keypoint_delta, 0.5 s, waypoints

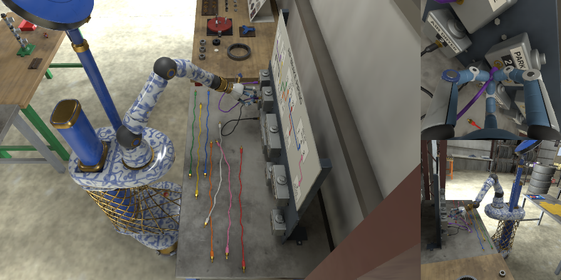R 205 1097 1076, 88 47 -3, 21 -45 -87, 8, tips 0 -12 133, 12 6 133, -10 5 134. Base. Camera 1305, -2 81 59, 100 3 0

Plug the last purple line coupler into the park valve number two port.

R514498499501496493498503508t500512491i484491488m518491485 B500500500
